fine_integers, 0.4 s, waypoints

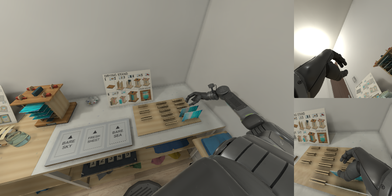R 378 -577 149, 14 68 -72, 93 -33 -13, 30, tips 15 24 124, 24 69 125, 6 70 125, -10 40 66, -21 39 60. L 436 532 205, 98 18 0, -3 15 -99, 13, tips 15 -33 124, 24 -61 126, 6 -61 125, -10 -40 66, -22 -39 60. Base. Head -29 42. Camera 62 -42 674, 65 -36 -67, -48 -88 0
37832,-57736,14867,-20861,-13953,-7163,2995,1460,2431,12408,2364,6895,12499,623,6956,12535,-1016,4029,6584,-2142,3941,5962,43585,53168,20527,-11842,11523,-9552,1314,1513,-3268,12436,2359,-6066,12555,627,-6096,12514,-974,-4011,6601,-2159,-3906,5973,0,0,0,-4997,7294

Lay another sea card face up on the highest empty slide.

34155,-64777,14707,-21511,-16540,-6422,3004,1471,2422,12410,2362,6900,12497,621,6961,12532,-1024,4022,6541,-2066,3867,5892,43587,53135,20541,-11862,11526,-9547,1279,1518,-3229,12437,2338,-6137,12558,626,-6076,12539,-979,-4010,6579,-2145,-3915,5972,4,17,-2,-4994,7294
